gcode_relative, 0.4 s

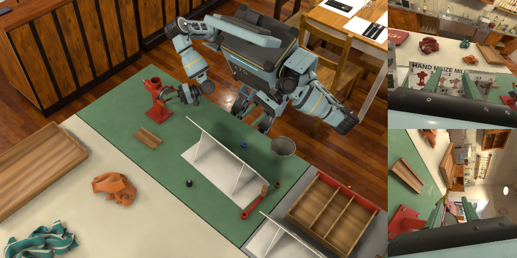R 562 -157 220, 80 -55 -23, 29 2 96, 43. L 504 280 363, 90 -17 -40, -18 -98 1, 49. Base. Camera 1407 795 1501, -48 -44 -76, -68 74 0

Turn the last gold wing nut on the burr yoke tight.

T1 G91 G1 X4.0 Y-0.3 Z5.2 A0.0 B-0.8 C0.0 S43.6
